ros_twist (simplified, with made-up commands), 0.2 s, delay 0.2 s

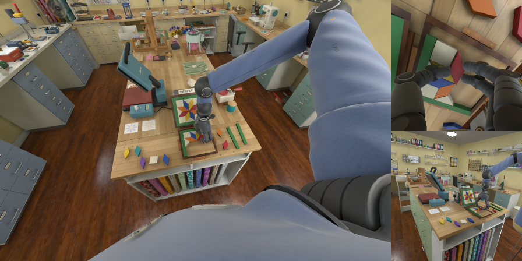R 586 -163 26, 1 0 -100, -92 -38 -1, 22, tips 0 -24 159, 15 21 161, -15 21 161. Base. Head -12 52. Camera 130 -22 719, 59 -13 -80, -22 -98 0

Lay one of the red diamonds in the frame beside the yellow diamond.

twist: {linear: {x: 0.001, y: 0.000, z: -0.006}, angular: {x: 0.00, y: 0.00, z: 0.00}}
gripper: {position: 0.007}
thumb: {thumb_x: 0.000, thumb_y: 0.000, thumb_z: 0.000}
index: {index_x: 0.000, index_y: 0.000, index_z: 0.000}
middle: {middle_x: 0.000, middle_y: 0.000, middle_z: 0.000}
cmd_vel: {linear: {x: 0.000, y: 0.000}, angular: {z: 0.00}}
head: {pan: 0.00, tilt: 0.00}
